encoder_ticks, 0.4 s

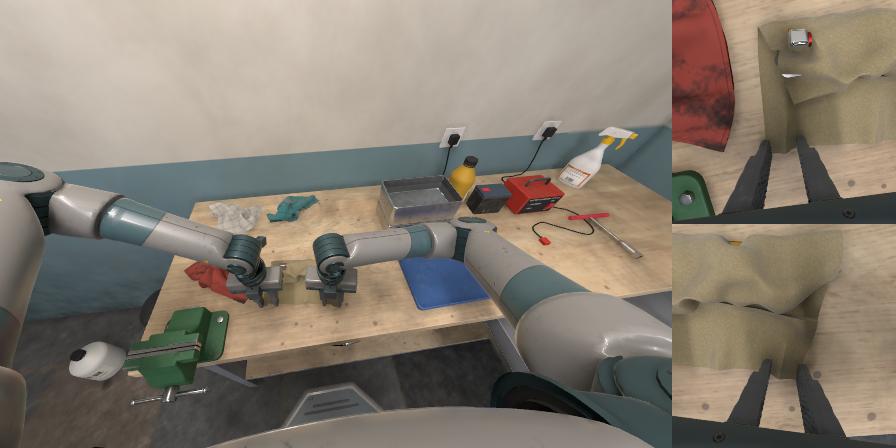R joints 57 23 -87 122 59 -97 108, 408 -38 914, 0 0 -100, -21 -98 0, 34. L joints 90 32 -126 125 -114 61 -83, 434 152 914, 1 0 -100, -6 -100 0, 33. Torso joints 854. Base. Head -8 48. Camera 133 -11 1578, 66 -9 -75, -14 -99 0
2698,2309,1057,3433,2716,947,3282,34,3067,2408,611,3473,749,2744,1102,33,854,0,0,2048,1957,2595

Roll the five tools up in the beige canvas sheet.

2697,2308,1056,3430,2714,949,3281,31,3065,2405,610,3466,757,2741,1095,26,854,0,0,2048,1957,2595
